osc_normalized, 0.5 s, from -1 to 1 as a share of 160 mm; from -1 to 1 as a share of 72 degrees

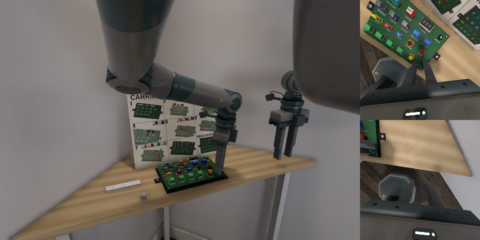R 443 -285 96, 0 0 -100, 1 -100 0, 40. L 529 -77 36, 4 4 -100, 71 -70 0, 23. Base. Camera -30 287 449, 89 -33 -32, -35 -94 0

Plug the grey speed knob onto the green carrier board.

[0.000, 0.001, 0.000, 0.000, 0.000, 0.000, 0.37, -0.005, 0.073, 0.146, 0.000, 0.000, 0.000, 0.67, 0.000, 0.000, 0.000]
